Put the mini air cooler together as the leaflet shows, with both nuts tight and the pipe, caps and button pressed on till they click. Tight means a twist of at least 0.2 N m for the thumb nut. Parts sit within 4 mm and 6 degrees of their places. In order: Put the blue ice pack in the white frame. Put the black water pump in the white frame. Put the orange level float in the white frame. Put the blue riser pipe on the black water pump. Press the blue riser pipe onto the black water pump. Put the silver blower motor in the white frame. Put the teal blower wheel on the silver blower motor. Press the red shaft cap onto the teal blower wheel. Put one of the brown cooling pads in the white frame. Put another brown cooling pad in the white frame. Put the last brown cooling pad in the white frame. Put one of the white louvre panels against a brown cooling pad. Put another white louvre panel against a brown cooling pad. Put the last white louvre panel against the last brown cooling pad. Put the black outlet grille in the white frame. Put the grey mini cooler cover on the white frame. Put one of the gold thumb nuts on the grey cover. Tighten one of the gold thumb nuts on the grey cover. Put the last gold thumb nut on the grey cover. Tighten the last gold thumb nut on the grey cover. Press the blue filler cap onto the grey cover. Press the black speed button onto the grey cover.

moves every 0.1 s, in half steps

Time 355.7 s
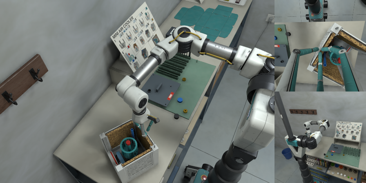C551 R496754389508600504413509452012t500486700i511506699m490506699e545666454

hold
R501496497t500498500i504502501m496502501
R503480501500502500500t500493500i508505500m493505500
R506464511500506500500t500493500m493504500
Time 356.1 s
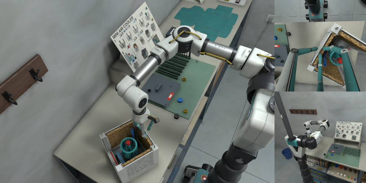C551 R496753389508600504413509452026t500481700i517510700m483510699e545665454

R513460527500512500500i503502500m496502500
R520472548501520502500m499500500
R529486573502530504500m501500500
R537494596504540503500
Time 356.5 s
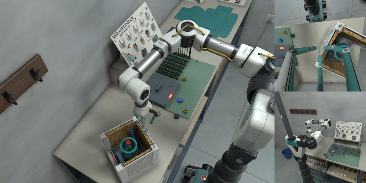C551 R498748396508600504408509461034t500477700i520512699m479512699e550662461

R546498621505548504500
R552502636505554504500e594492599
R557502644505558504500e609492602
R559502648505560504500e612490591
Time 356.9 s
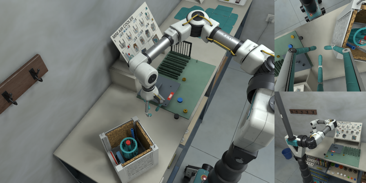C551 R507748419506600504401506491034t500477700i520512699m480512699e565661477

R559502648503560505500
R556502647503560505500
R558502646503560505500
R558502646505560504500
